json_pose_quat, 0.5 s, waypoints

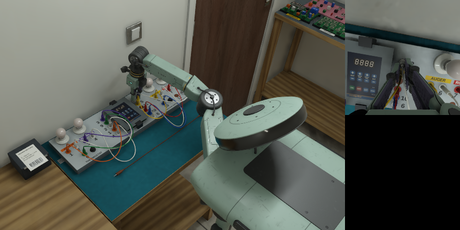R 857 -166 925, 13 2 -99, 18 -98 0, 11. Base. Camera -166 676 2112, 48 -52 -70, -70 -71 5
{"arm": {"position": [0.857, -0.166, 0.925], "rotation": [0.004, -0.994, -0.088, -0.063], "gripper": 0.011}, "base": [0.000, 0.000, 0.000]}

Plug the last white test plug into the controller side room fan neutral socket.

{"arm": {"position": [0.858, -0.166, 0.917], "rotation": [0.005, -0.994, -0.088, -0.061], "gripper": 0.002}}
